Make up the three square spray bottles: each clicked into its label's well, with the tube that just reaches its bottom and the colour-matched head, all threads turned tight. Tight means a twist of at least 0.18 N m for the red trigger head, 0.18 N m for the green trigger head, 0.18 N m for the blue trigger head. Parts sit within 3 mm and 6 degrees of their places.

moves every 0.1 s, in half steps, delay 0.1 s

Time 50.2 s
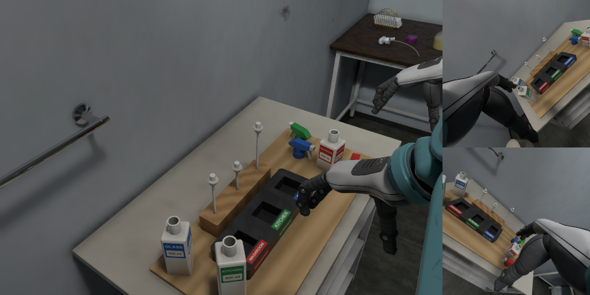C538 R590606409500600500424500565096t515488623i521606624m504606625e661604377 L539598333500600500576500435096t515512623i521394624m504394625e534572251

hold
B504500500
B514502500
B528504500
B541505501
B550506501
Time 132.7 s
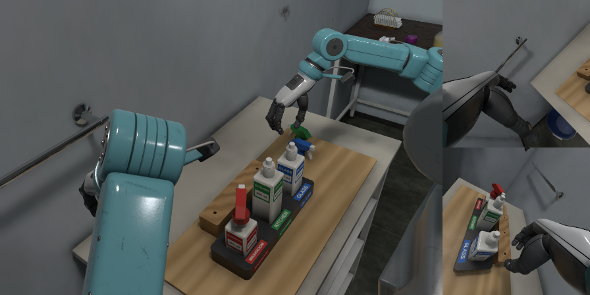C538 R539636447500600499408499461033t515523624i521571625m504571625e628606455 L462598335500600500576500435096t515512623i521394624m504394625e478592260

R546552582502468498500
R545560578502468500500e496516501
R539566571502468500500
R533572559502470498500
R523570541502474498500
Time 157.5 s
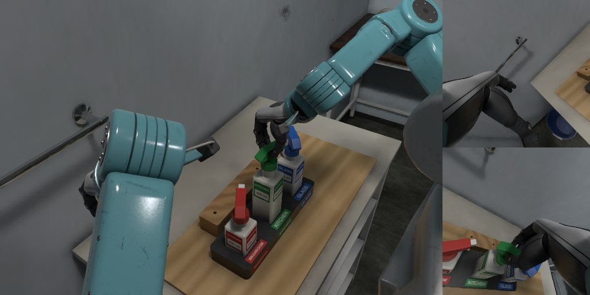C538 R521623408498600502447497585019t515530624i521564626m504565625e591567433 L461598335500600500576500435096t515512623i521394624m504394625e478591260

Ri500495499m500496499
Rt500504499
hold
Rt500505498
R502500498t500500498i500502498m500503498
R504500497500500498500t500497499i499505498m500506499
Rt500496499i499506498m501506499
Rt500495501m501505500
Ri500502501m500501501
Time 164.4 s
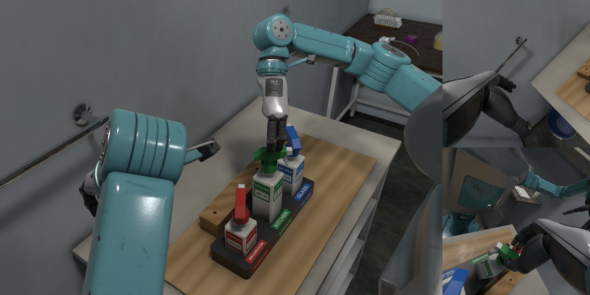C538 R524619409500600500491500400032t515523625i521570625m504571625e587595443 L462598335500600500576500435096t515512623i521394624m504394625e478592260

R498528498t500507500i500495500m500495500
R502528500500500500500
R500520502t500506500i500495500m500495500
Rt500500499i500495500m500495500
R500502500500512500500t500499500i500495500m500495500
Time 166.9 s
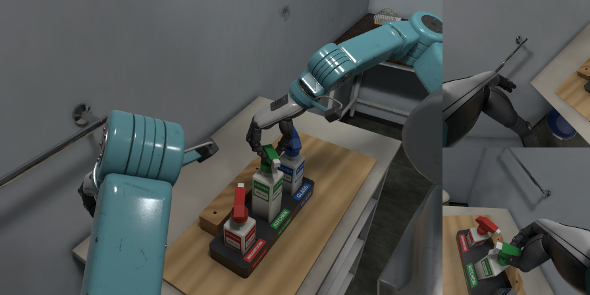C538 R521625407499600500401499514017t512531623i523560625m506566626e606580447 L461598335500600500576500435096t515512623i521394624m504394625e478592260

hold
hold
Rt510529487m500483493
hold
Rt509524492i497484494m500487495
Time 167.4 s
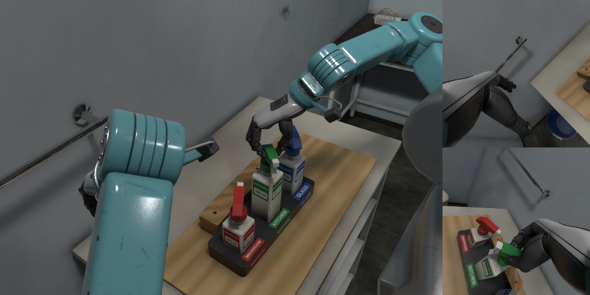C538 R521625408499600500401499511017t512531623i523560625m505565625e606581447 L461598335500600500576500435096t515512623i521394624m504394625e478592260

R504498500t503509498i499494498m500495498
Rt500499500i501500500m500501500
Rt500499500i501501500
Rt500498500i500501500m500501500
Rt500497500i500501499m500500499
R502498498t501495500i500504499m500502499
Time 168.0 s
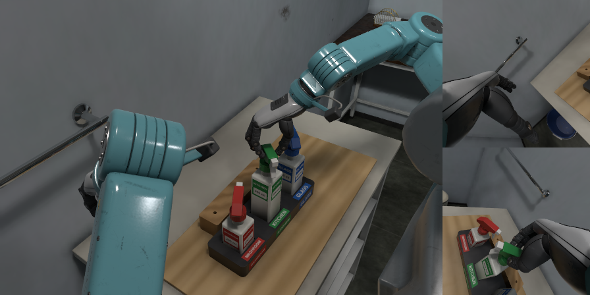C538 R521625408499600499401499512023t512529624i523564626m505570626e606581447 L461598335500600500576500435096t515512623i521394624m504394625e478592260

R502488498t502494500i499507499m499504499
R502476500t502497501m499502499
R504458499t502493500i498508500m499506499
R509442491t502489501i499511501m500510500
R527438475t501487500i499513500m500512500e514464486
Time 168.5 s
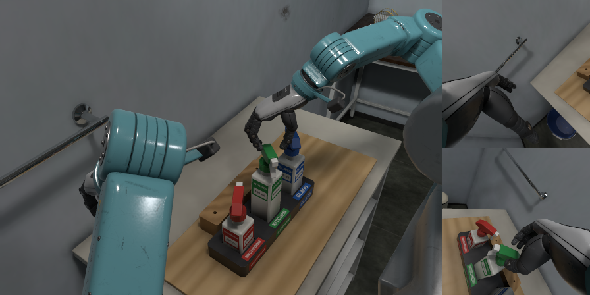C538 R522618407499600499401499512039t514521624i522573625m504576625e607579446 L462598335500600500576500435096t515512623i521394624m504394625e478592260

R545442459500500498500m500507500e522460485
R556450453m500502500e524464485
R554460454500500498500i500501500e522470487
R541474465
R525484477
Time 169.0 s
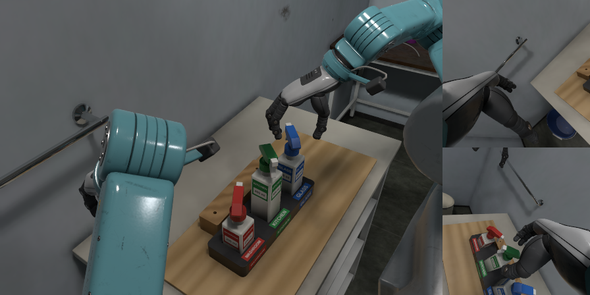C538 R534605397500600500401500512060t515510624i521584625m504584625e612570443 L462598335500600500576500435096t515512623i521394624m504394625e478592260

R511492489
hold
hold
R500500500
hold
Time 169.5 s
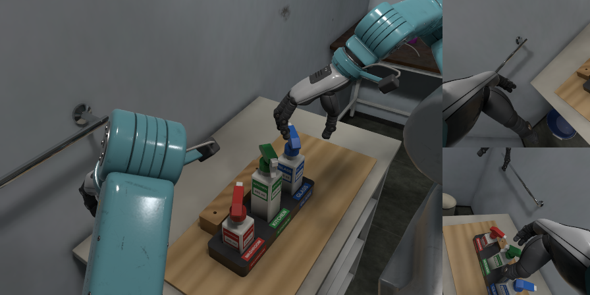C538 R537603394500600500401500512060t515510624i521584625m504584625e613568442 L462598335500600500576500435096t515512623i521394624m504394625e478592260

hold
hold
hold
hold
hold
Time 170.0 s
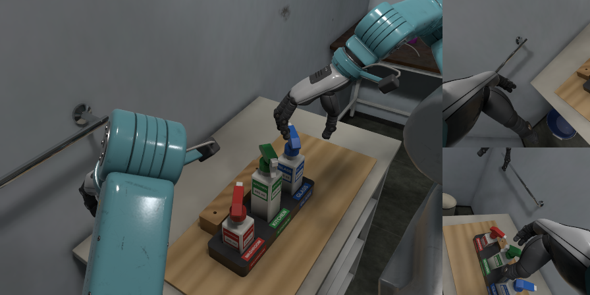C538 R537603394500600500401500512060t515510624i521584625m504584625e613568442 L462598335500600500576500435096t515512623i521394624m504394625e478592260

done
